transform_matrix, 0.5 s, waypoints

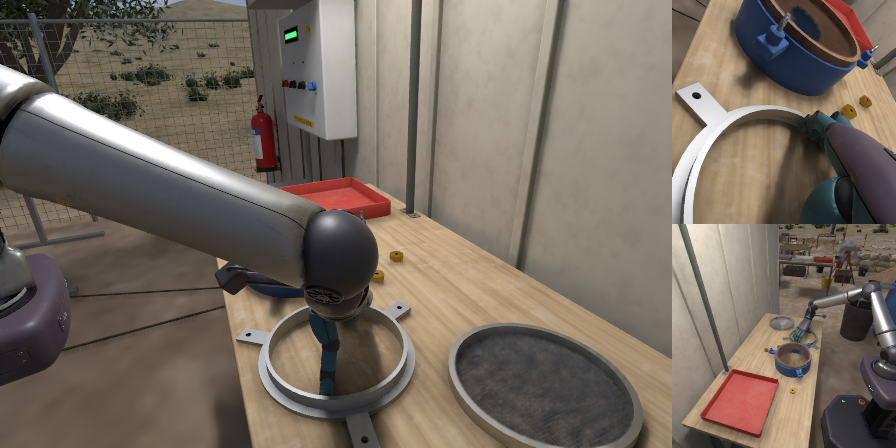R 449 -328 806, -2 1 -100, 59 80 0, 96, tips 15 -29 112, 21 130 107, 4 131 108, -12 130 105, -30 124 85. Base. Camera 243 -674 1162, 50 77 -39, 83 -56 -4
matrix: -0.804 0.594 -0.022 0.449 0.594 0.804 0.012 -0.328 0.024 -0.003 -1.000 0.806; gripper: 0.096; thumb: 0.015 -0.029 0.112; index: 0.021 0.130 0.107; middle: 0.004 0.131 0.108; ring: -0.012 0.130 0.105; little: -0.030 0.124 0.085
base: 0.000 0.000 0.000

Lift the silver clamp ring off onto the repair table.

matrix: -0.804 0.595 -0.019 0.449 0.595 0.804 0.011 -0.327 0.022 -0.003 -1.000 0.803; thumb: 0.019 -0.040 0.106; index: 0.022 0.126 0.111; middle: 0.003 0.129 0.111; ring: -0.013 0.132 0.105; little: -0.028 0.119 0.091
